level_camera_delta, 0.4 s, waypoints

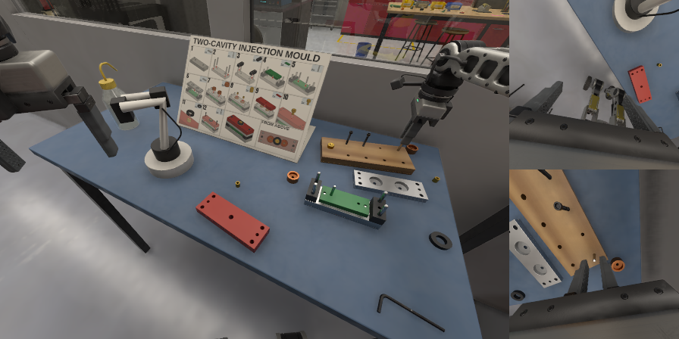R 435 343 467, 0 100 -1, 45 1 89, 21. L -269 184 212, 0 100 0, 97 0 26, 110. Base. Camera 1254, 0 71 70, 100 0 0

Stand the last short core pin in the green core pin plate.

R500525500500500500500 L500500500 B500500500
